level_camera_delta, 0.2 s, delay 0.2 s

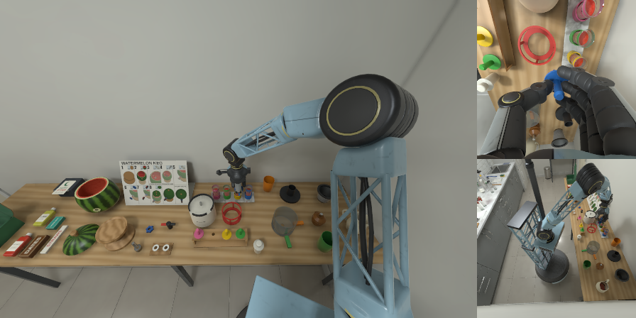R 1 698 565, 5 99 11, -2 -11 99, 10, tips 0 -16 174, 30 9 176, 0 17 178, -30 9 176. Base. Head 22 41. Camera 932, 0 66 75, 100 0 0

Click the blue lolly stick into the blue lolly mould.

R554509575501500500490t500507497i500500500m500491497r500501500 B500500500
